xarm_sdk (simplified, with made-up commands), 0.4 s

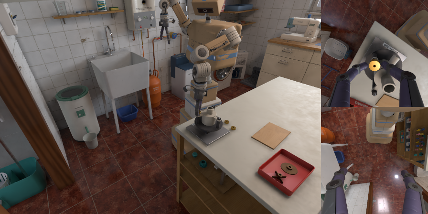R 337 -83 387, 0 0 -100, 0 100 0, 126, tips 0 -74 146, 0 74 147. L 430 550 149, 0 0 -100, -70 -72 0, 31, tips 0 24 146, 0 -24 146. Base. Camera 898 1208 702, -30 -78 -55, -92 39 -5
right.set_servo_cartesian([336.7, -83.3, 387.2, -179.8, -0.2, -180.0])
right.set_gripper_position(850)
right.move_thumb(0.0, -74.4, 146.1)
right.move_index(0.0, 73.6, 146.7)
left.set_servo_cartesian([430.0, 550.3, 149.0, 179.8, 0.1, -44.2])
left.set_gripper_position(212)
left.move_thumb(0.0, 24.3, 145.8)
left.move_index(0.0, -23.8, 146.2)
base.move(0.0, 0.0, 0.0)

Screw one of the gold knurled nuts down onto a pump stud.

right.set_servo_cartesian([336.8, -83.5, 387.2, -179.8, -0.2, -180.0])
left.set_servo_cartesian([430.3, 550.6, 149.4, 180.2, 0.0, -50.3])
left.set_gripper_position(139)
left.move_thumb(0.0, 22.2, 146.0)
left.move_index(0.0, -16.9, 146.2)
base.move(0.1, 0.0, 0.0)
